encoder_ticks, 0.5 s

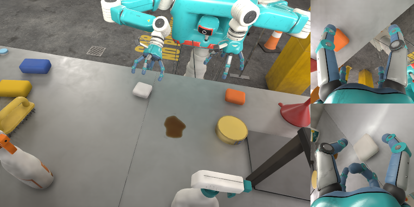R joints 73 64 -62 121 39 -85 -97, 559 -261 66, 77 -13 -63, -62 11 -78, 17, tips 0 -48 123, 60 0 123, 0 -17 79, -60 0 123. L joints 103 31 -66 76 -80 102 -22, 488 47 126, 0 0 -100, 0 -100 0, 126, tips 0 73 123, 73 0 123, 0 -73 123, -73 0 123. Torso joints 366. Camera 1163 -135 595, -65 -8 -76, -19 98 5
2873,2782,1348,3430,2497,1086,947,17,0,-48,123,60,0,123,0,-17,79,-60,0,123,3215,2400,1296,2913,1142,3204,1803,126,0,73,123,73,0,123,0,-73,123,-73,0,123,366

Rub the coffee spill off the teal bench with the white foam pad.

2888,2787,1359,3434,2513,1076,942,17,0,-48,124,60,0,123,0,-17,80,-60,0,123,3234,2405,1295,2912,1154,3210,1804,126,0,73,123,73,0,123,0,-73,123,-73,0,123,349
